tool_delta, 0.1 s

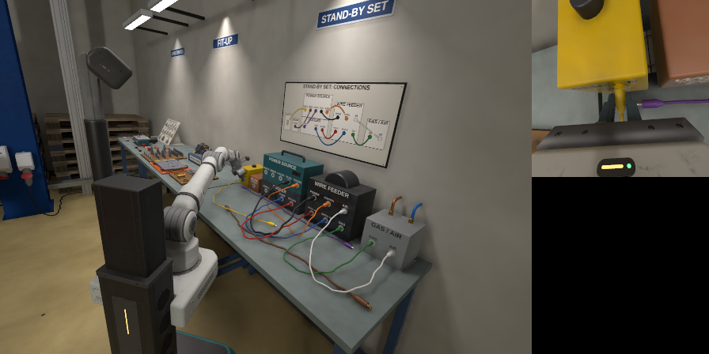R -130 560 1628, 24 84 49, 61 26 -75, 18. Base. Camera 616, 2 31 95, 100 -7 0

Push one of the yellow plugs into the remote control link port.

R500500500500500500514 B500500500
